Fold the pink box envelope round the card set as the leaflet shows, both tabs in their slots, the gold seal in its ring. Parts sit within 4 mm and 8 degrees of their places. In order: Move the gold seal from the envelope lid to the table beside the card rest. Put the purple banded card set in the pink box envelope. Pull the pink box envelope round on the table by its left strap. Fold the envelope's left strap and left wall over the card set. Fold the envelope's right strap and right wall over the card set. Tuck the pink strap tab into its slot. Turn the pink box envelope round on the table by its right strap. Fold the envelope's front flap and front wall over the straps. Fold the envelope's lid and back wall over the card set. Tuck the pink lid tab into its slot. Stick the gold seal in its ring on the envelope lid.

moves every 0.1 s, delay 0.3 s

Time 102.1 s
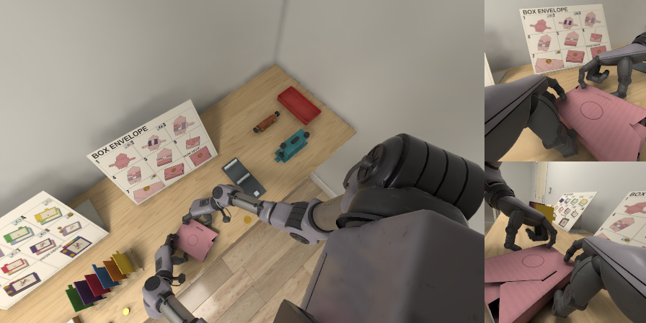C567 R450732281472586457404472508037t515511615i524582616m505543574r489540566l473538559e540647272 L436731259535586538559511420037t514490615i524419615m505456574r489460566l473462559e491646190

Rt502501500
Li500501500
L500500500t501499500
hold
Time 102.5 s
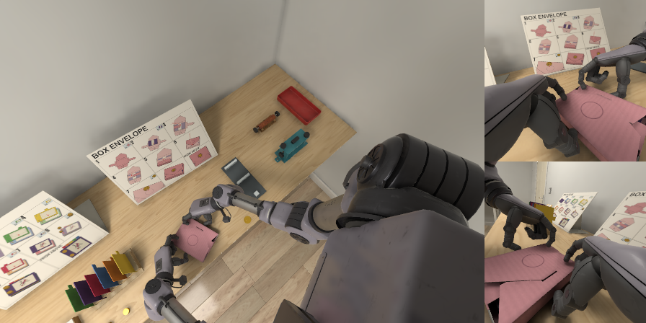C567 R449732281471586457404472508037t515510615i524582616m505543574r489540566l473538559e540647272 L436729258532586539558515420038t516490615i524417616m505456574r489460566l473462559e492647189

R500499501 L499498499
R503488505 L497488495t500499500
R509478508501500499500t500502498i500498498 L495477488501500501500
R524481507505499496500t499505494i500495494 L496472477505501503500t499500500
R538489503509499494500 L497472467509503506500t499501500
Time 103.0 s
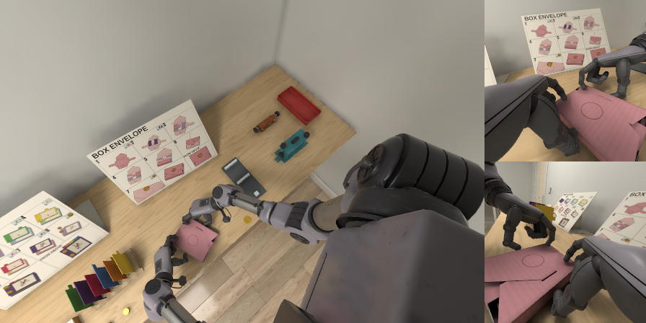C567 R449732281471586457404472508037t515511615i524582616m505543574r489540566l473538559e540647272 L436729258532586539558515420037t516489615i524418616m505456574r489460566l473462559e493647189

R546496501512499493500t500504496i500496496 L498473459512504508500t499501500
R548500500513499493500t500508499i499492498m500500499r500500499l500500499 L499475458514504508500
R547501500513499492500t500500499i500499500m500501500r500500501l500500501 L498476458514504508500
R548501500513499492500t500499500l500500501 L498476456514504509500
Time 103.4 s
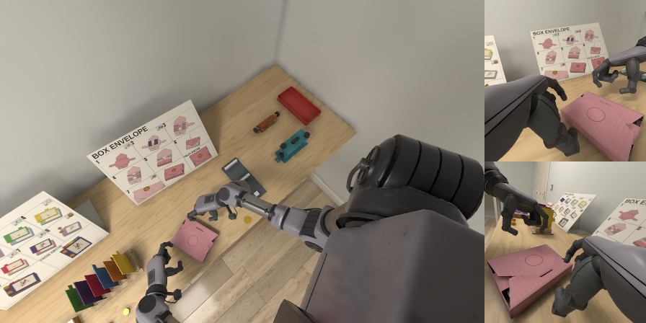C567 R459725284476590463403476505030t516515610i524577611m505543574r489540566l473538559e552647265 L434718250529585544556523420037t516489615i524418616m505456574r489460566l473462559e498648178

R547501500512498492500m500500501r500500501 L498477456514504509500
R547502500512498492500 L498477457515504508500
R547504500513499492500l500500499 L498476456515505508500
R543508500512499493500 L497477457514504508500
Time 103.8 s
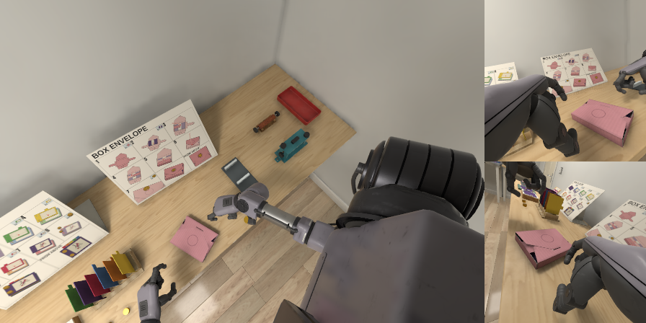C567 R477725285486596478401485501024t516519608i523573609m505544574r489540566l473537560e567644255 L433708235522579556548541423037t516489615i524418616m505456574r489460566l473462559e497645154

R528515501508499495500 L497480465512503507500
R512521501 L497486475509502505500
R502515501 L497492486505501503500
hold
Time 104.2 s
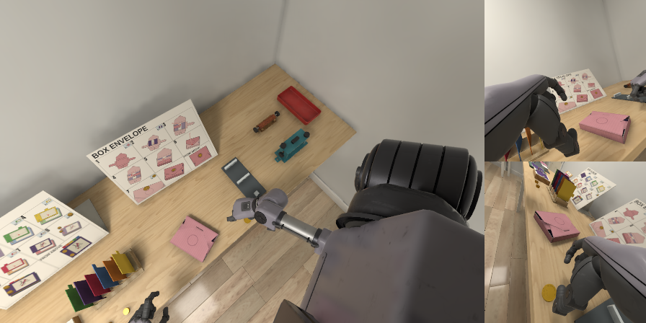C567 R499727286498600497400498497027t516517609i523575610m505543574r489540567l473538559e578639247 L432697215517568571536563431037t516489615i524418616m505456574r489460566l473462559e490636134

hold
hold
R500505500
R500511500
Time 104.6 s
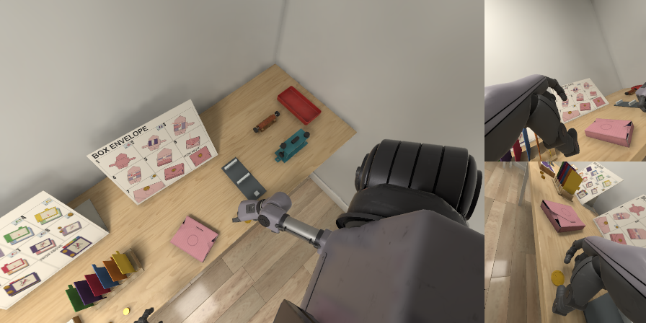C567 R503733286500600500400500497027t516517609i523575610m505543574r489540567l473538559e578639248 L432693209515563576531570436037t516489615i524418616m505456574r489460566l473462559e487632128

R500513500
R499511500
R499506500
R500502500
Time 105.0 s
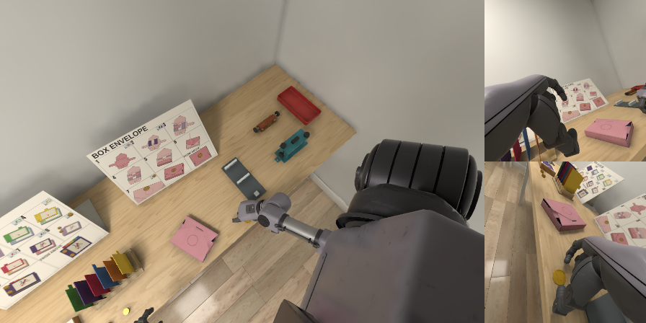C567 R503735286500600500400500497027t516517609i523575610m505543574r489540567l473538559e578640249 L432693209515563577531571436037t516489615i524418616m505456574r489460566l473462559e487633128

Rt500504500i500499500
Rt500507500i500495500
Rt499510500i499492500
Rt500511500i499489500
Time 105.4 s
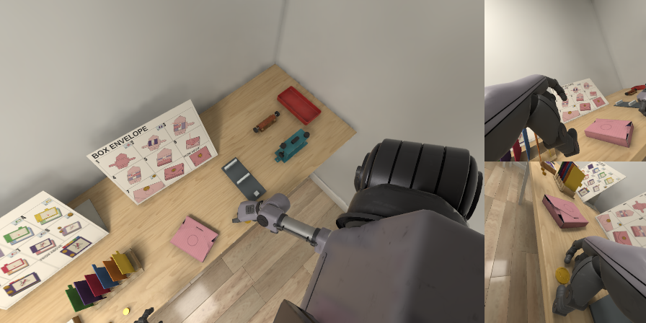C567 R502737286500600500400500497027t516517608i523575609m505543574r489540567l473538559e577640250 L432693209515563577531571436037t516489615i524418616m505456574r489460566l473462559e487633129

Rt500507501i499489501
Rt500497500i500501500r500500499
Rt500499499i500500499m500500497r500500497l500500498
Ri500501498
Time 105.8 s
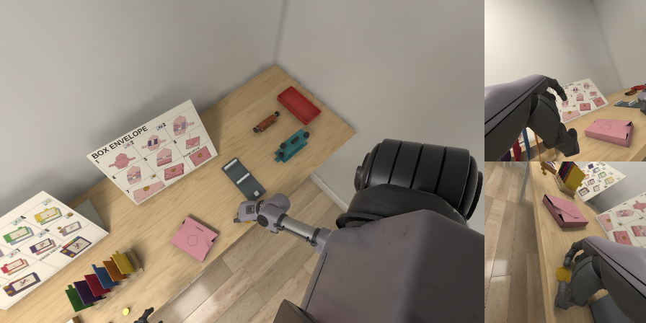C567 R503737286500600500400500497015t515525608i523566609m505543574r489540567l473538559e577640250 L432693209515563577531571436037t516489615i524418616m505456574r489460566l473462559e487633129

Rt501504499i500497499m500500497r500500497l500500497
R500497500m500500497r500500497
R500494500i500497500m500500497r500500497l500500498
R500491499t500504499i500496499m500500497r500500497l500500498
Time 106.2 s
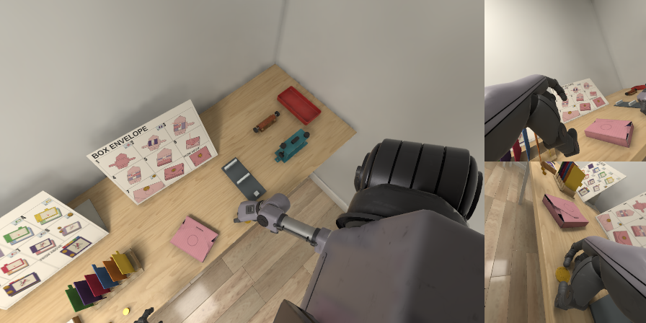C567 R503738286500600500400500497016t515524608i523566609m505543572r489540564l473538558e577640250 L432693209515563577531571436037t516489615i524418616m505456574r489460566l473462559e487633128

R500490499m500500497r500500497l500500498
R500486500i500495498m500500497r500501498l500501498
R500483500m500500497r500501498
R500488500m500501498r500501499l500501499
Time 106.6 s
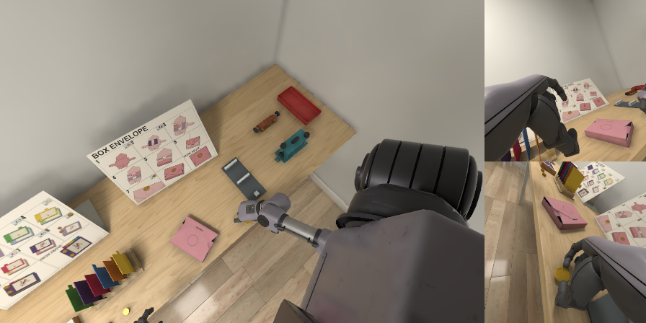C567 R503735286500600500400500497014t516525608i523565609m505544568r489540560l473538555e577640249 L432693209515563577531571436037t516489615i524418616m505456574r489460566l473462559e487632128

R500496500
L500500500
hold
hold
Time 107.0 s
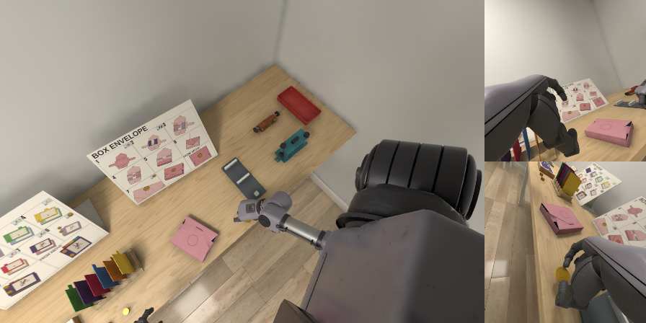C567 R503730286500600500400500497014t515525608i523565609m505544565r488541558l473539553e579638247 L432693209515563577531570436037t516489615i524418616m505456574r489460566l473462559e487632128

Rr500501499l500501499 B499507498
B499519495
B498533492
B497545489
B496555487
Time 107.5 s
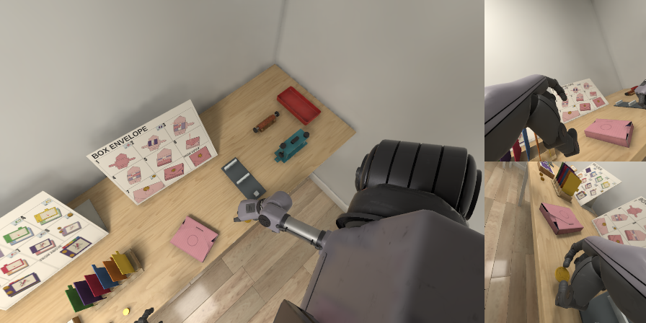C567 R503730286500600500400500497014t515525608i523565609m505544565r488542557l472539552e579638246 L431693208515562577531571436037t516489615i524418616m505456574r489460566l473462559e487633128

B496560486
R499500500501500500500 B496564485
B496563484
R500500500 B496561485
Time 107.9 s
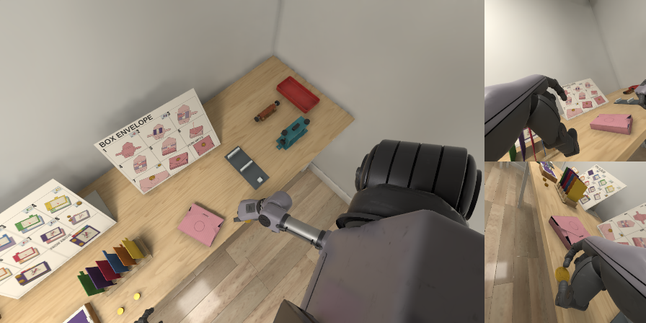C568 R506732278500600500400500497014t515525608i523565609m505544565r488542557l472540552e584641241 L435696200515563577531571436037t516489615i524418616m505456574r489460566l473462559e492635122

B496553487
B497543489
B498532492
B499519495
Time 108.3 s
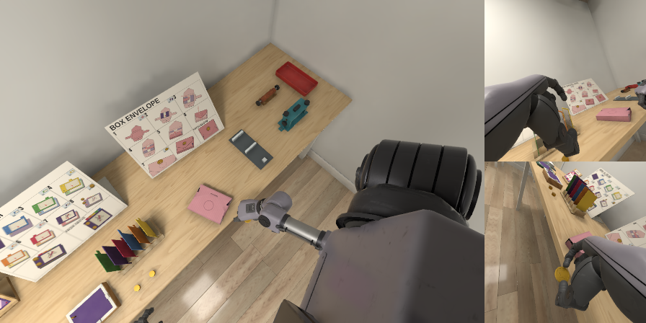C568 R504733280500600500400500496014t515525608i523565609m505544565r488542557l472540552e581641240 L433696202514563577531570436037t516489615i524418616m505456574r489460566l473462559e489635122

hold
hold
hold
hold
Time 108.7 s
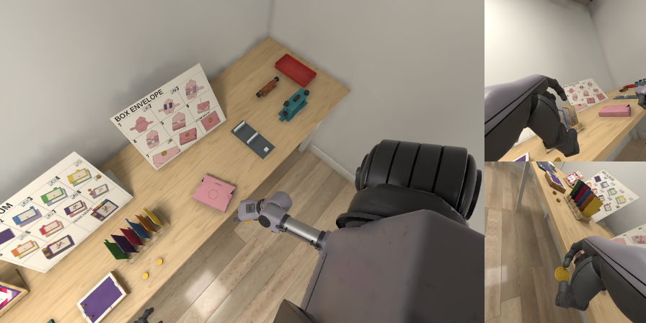C568 R500731279500600501400500497014t515525608i523565609m505544565r488542557l472540552e577640239 L429694202515563576531570436037t516489615i524418616m505456574r489460566l473462559e484634122

hold
hold
R487498509500503500500
R474495518500505500500
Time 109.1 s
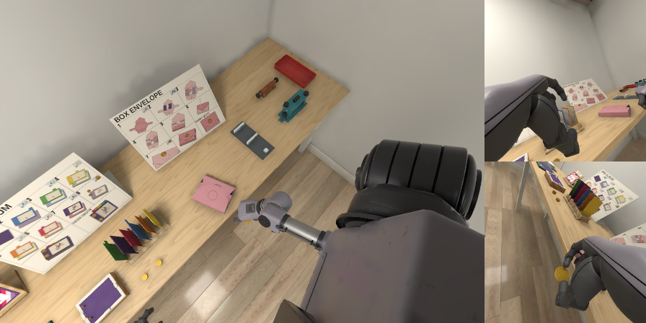C568 R500731279500600501400500497014t515525608i523565609m505544565r488542557l472540552e577640239 L429694202515563576531571436037t516489615i524418616m505456574r489460566l473462559e483634122

R462492525500507500500
R458492528500509500500
R457492529500509500500
R455492530500509500500
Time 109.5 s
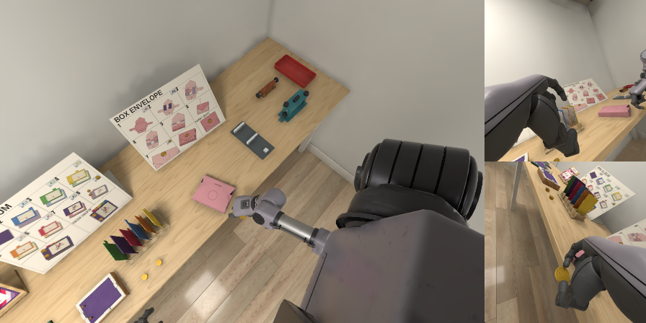C568 R493730284500600501400500502014t515525608i523565609m505544565r488542557l472540552e573641241 L429694202515563576531571436037t516489615i524418616m505456574r489460566l473462559e483634122

R456492530500509500500
R458493528500509500500
R469501521500507500500
R482510513500504500500
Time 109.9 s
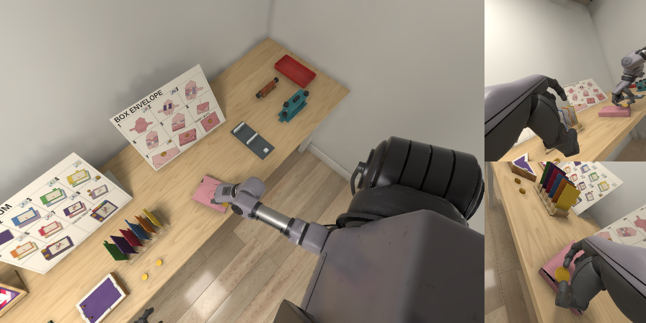C568 R475727297500600500401500515014t515525608i523565609m505544565r488542557l472540552e559646248 L429694202515563576531571436037t516489615i524418616m505456574r489460566l473462559e483634122

R492509506
R497503502
hold
hold
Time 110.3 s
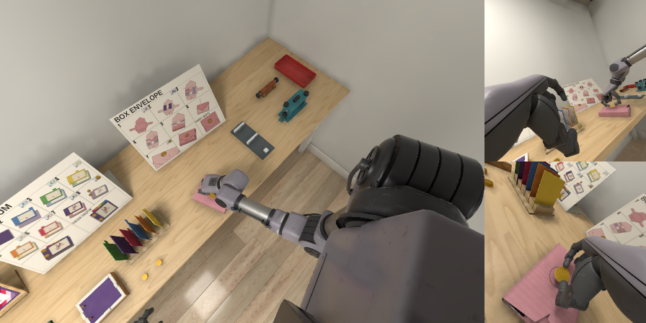C568 R463728305500600499403500524014t515525608i523565609m505544565r488542557l472540552e546648255 L429694202515563576531571436037t516489615i524418616m505456574r489460566l473462559e484634122

R501505499500505500500
R501510499500508500500
R501510499500506500500
R500506500
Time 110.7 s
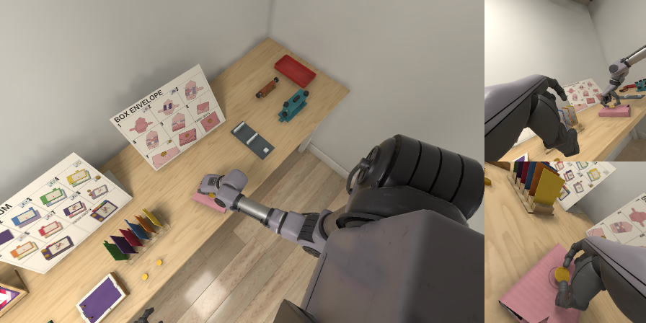C568 R463728305500600500403500524014t515525608i523565609m505544565r488542557l472540552e545648256 L429694202515563576531571436037t516489615i524418616m505456574r489460566l473462559e483634122

R500504501
hold
R500501500
hold
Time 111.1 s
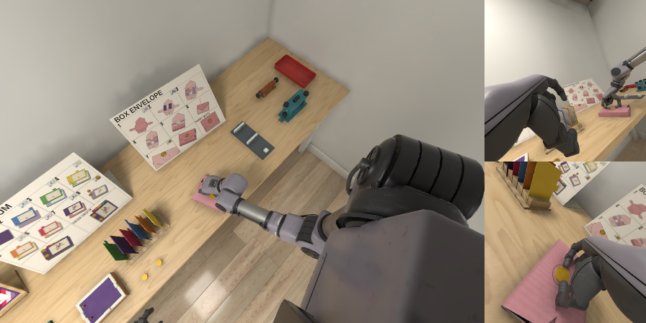C568 R463732305500600500405500531014t515525608i523565609m505544565r488542557l472540552e544648255 L429694202515563576531571436037t516489615i524418616m505456574r489460566l473462559e483634122

Rt501503499i500496499
Rt500501500i500499500
Rt500499500i500501500
hold
Rt500498500i500502500
hold
Rt500497500i500503500
Rt500493501i501507500m500499503r500499503l500499502
Rt500494500m500499505r500499505l500499504
Rt500496501m500500506r500498506l500498505
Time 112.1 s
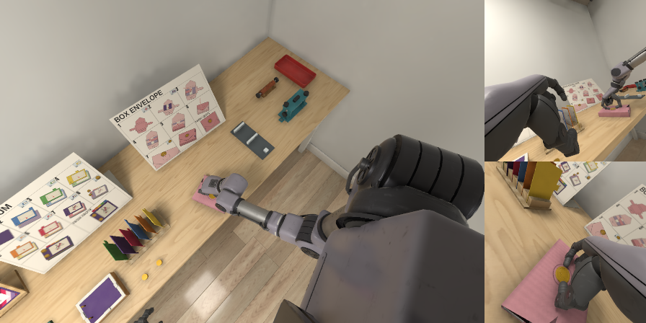C568 R463732305500600500405500531017t515523608i523567609m505544565r488542557l472540552e544648256 L429694202515563576531571436037t516489615i524418616m505456574r489460566l473462559e483634122

R500499500t500498500m500500506r500499505l500499505
R500495500r500499504
R498492500t500501500m500500503l500500502
R488493502
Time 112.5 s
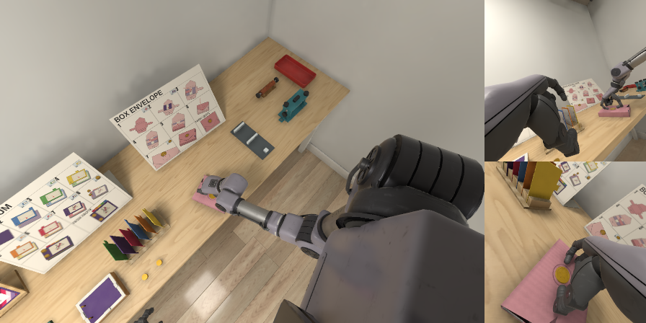C568 R463732305500600500405500531026t515518608i523574609m505544570r489540562l473538556e544648256 L429694202515563576531571436037t516489615i524418616m505456574r489460566l473462559e483634122

R479498504
R482502503
R494506501
R501506499
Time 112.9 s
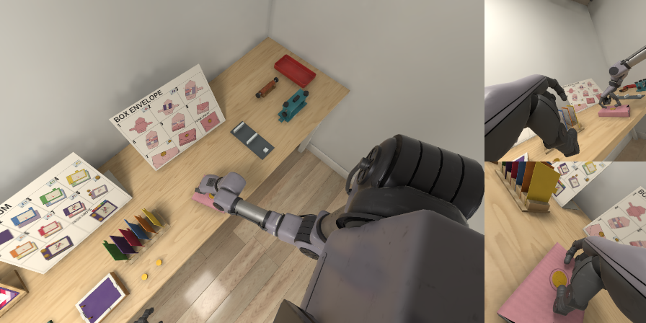C568 R460730305500600500405500531026t515518609i523574609m505544574r489540565l473538559e543648255 L429694202515563576531570436037t516489615i524418616m505456574r489460566l473462559e483634122

R500503500
hold
hold
hold
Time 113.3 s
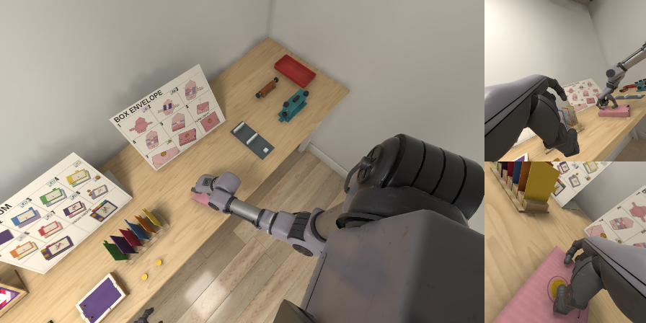C568 R457731306500600500405500531026t515518608i523574609m505544574r489540565l473538559e539648257 L429694202515563576531571436037t516489615i524418616m505456574r489460566l473462559e483634122

R502486500500499501500t500497500i500504500
R506472500499498503500t501493504i501507505
R513470501496495508500t500490510i500510510
R518476501494492512500t500489513i501510513
R521479502493490515500t500492511i501508511
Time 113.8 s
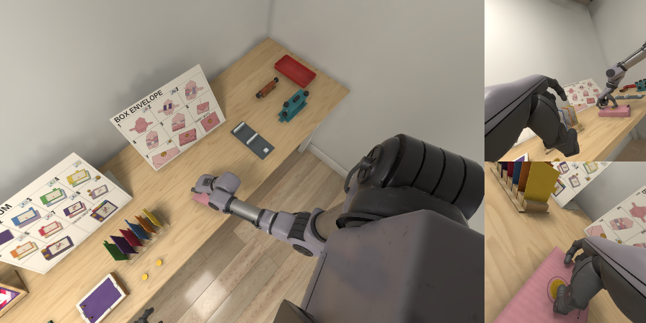C568 R457730306499600500405500531027t515518608i523575609m505544574r489540565l473538559e540648257 L429694202515563576531571436037t516489615i524418616m505456574r489460566l473462559e483634122

R521481501493489515500
R520482501493489515500
R520482501492489515500
R520483501492490515500t500499500
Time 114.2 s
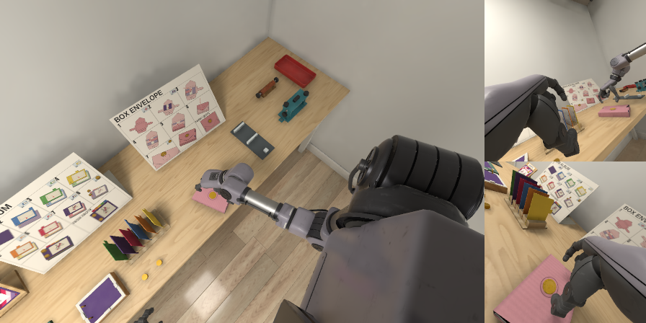C568 R462719306487599494403489523044t515506620i524587622m505544574r489540565l473538559e554649259 L429694202515563576531571436037t516489615i524418616m505456574r489460566l473462559e483634122

R520483502492490515500
R520483502492489515500
R521483502492489515500
R521482502493490515500
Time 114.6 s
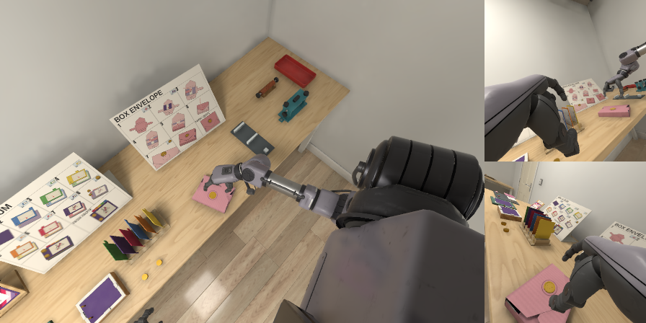C568 R471711306467592479406468509048t515504624i524590626m505544574r489540565l473538559e571646272 L429694202515563576531570436037t516489615i524418616m505456574r489460566l473462559e483634122

R520483502493490515500
R519483502492489515500
R518483503492490515500
R515486502494492512500
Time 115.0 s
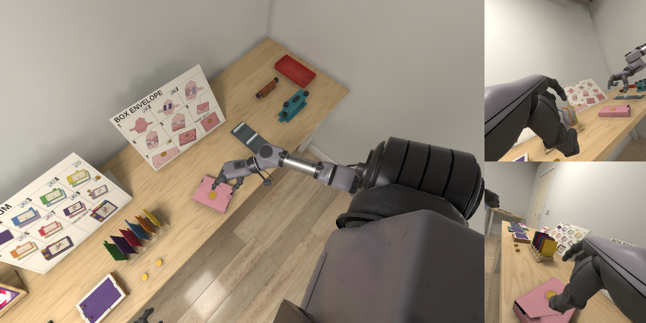C568 R479703305453581465414449500049t515503624i524589626m505544574r489540565l473538559e583639288 L429694202515563576531571436037t516489615i524418616m505456574r489460566l473462559e483634122

R511490501495494509500
R506494501497496505500
hold
hold
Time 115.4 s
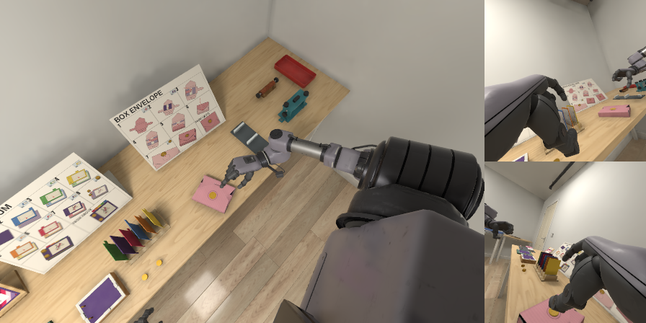C568 R486696305444566451426433494049t515503624i524589626m505544574r489540565l473538559e585634298 L429694202515563576531571436037t516489615i524418616m505456574r489460566l473462559e483634122

hold
hold
hold
hold
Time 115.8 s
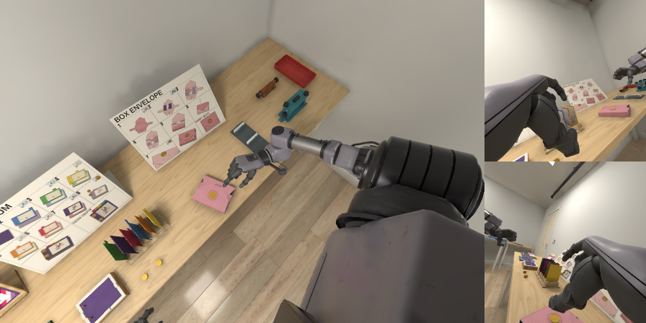C568 R487694305442563447430429493049t515503624i524589626m505544574r489540565l473538559e584634300 L429694202515563576531570436037t516489615i524418616m505456574r489460566l473462559e483634122

hold
hold
hold
hold
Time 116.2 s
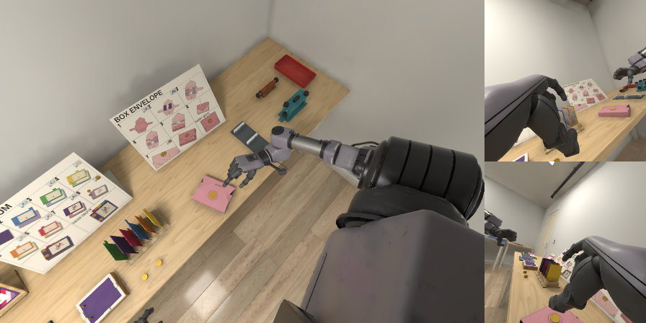C568 R487694305442563447429429493049t515503624i524589626m505544574r489540565l473538559e584634300 L429694202515563576531571436037t516489615i524418616m505456574r489460566l473462559e483634122

hold
hold
hold
hold
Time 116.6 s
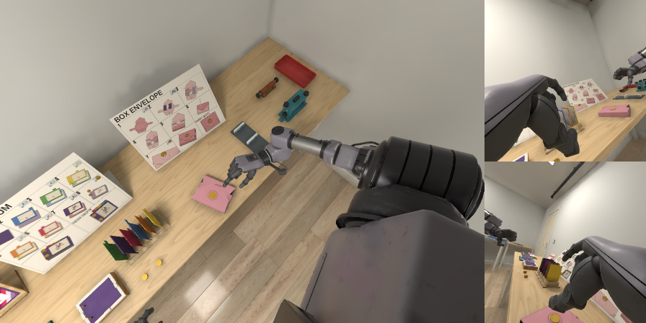C568 R487694305442563447429429493049t515503624i524589626m505544574r489540565l473538559e584634300 L429694202515563576531571436037t516489615i524418616m505456574r489460566l473462559e483634122

done
